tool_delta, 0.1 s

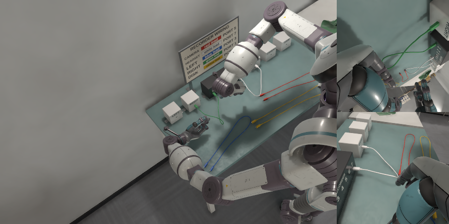R 106 1420 1161, -21 93 31, 95 12 29, 75, tips 24 -5 154, 22 126 154, 9 54 93. L -62 1430 1003, 78 -41 47, -33 -91 -26, 11, tips 21 -36 153, 23 -80 155, 9 -54 93. Base. Camera 1560, -15 79 60, 98 19 0

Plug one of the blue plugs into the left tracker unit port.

R500500500500500500509t498492497i500504499m500500499 L500500500500500500499t500499500m500500500 B500500500
